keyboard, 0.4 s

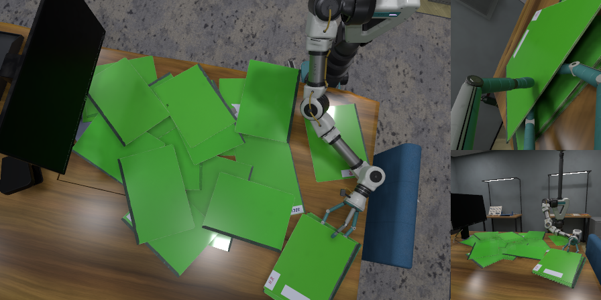R 435 1369 -9, -54 22 -82, 11 98 19, 47, tips 0 8 191, 34 29 199, -28 25 199. Base. Camera 1418, 1 97 25, 100 -1 0

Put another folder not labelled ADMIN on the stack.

> z10 thumb 0 -11 2 index -5 -6 0 middle -2 -1 -1
